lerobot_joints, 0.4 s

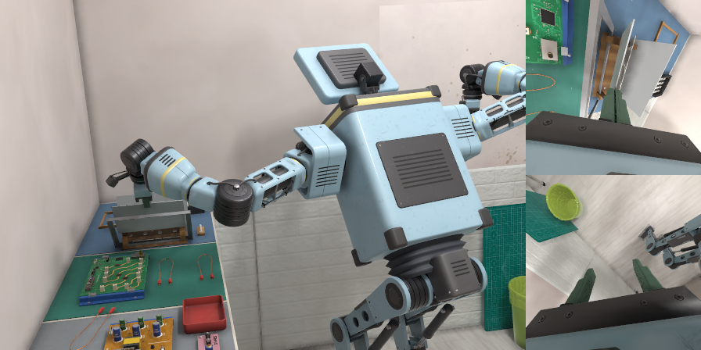R joints 93 136 -36 133 -53 97 142, 198 -471 1027, -1 0 -100, -74 68 0, 67. L joints 144 121 -84 88 -76 90 -136, 268 714 942, 55 -15 -82, 79 -21 57, 1. Torso joints 312. Base. Camera -1377 1008 1411, 90 -37 -24, -39 -92 -6
{"right_j1.pos": 93.3, "right_j2.pos": 135.6, "right_j3.pos": -36.0, "right_j4.pos": 132.6, "right_j5.pos": -52.9, "right_j6.pos": 97.4, "right_j7.pos": 142.2, "right_grip.pos": 61, "left_j1.pos": 143.7, "left_j2.pos": 121.1, "left_j3.pos": -83.6, "left_j4.pos": 87.8, "left_j5.pos": -75.5, "left_j6.pos": 89.8, "left_j7.pos": -135.7, "left_grip.pos": 1, "t1.pos": 312.1, "forward.pos": 0.0, "left.pos": 0.0, "turn_left.pos": 0.0}

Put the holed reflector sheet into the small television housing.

{"right_j1.pos": 93.4, "right_j2.pos": 135.6, "right_j3.pos": -36.0, "right_j4.pos": 132.6, "right_j5.pos": -52.9, "right_j6.pos": 97.5, "right_j7.pos": 142.1, "right_grip.pos": 61, "left_j1.pos": 144.0, "left_j2.pos": 121.0, "left_j3.pos": -89.9, "left_j4.pos": 89.2, "left_j5.pos": -75.4, "left_j6.pos": 83.5, "left_j7.pos": -135.8, "left_grip.pos": 0, "t1.pos": 312.1, "forward.pos": 0.1, "left.pos": 0.2, "turn_left.pos": 0.0}
